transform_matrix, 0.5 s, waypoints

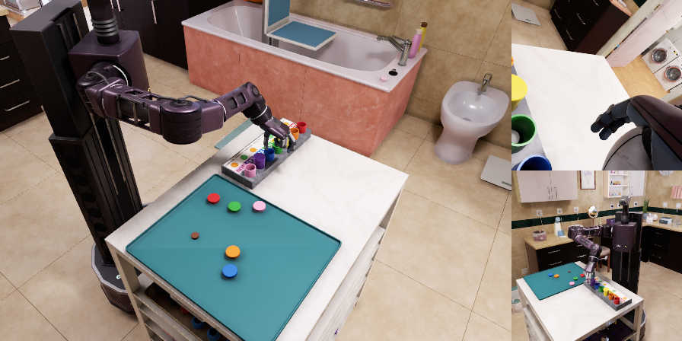R 553 -92 104, 0 -3 -100, 100 -5 1, 57, tips 12 4 105, 20 74 106, 6 74 106, -8 34 55, -19 34 49. Base. Camera 559 -996 823, -6 74 -67, 100 9 1
matrix: 0.049 0.999 0.005 0.553 0.998 -0.049 -0.029 -0.092 -0.029 0.006 -1.000 0.104; gripper: 0.057; thumb: 0.012 0.004 0.105; index: 0.020 0.074 0.106; middle: 0.006 0.074 0.106; ring: -0.008 0.034 0.055; little: -0.019 0.034 0.049
base: 0.000 0.000 0.000

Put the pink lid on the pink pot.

matrix: 0.174 0.985 0.007 0.517 0.985 -0.174 -0.009 -0.241 -0.008 0.008 -1.000 0.088; little: -0.018 0.033 0.050
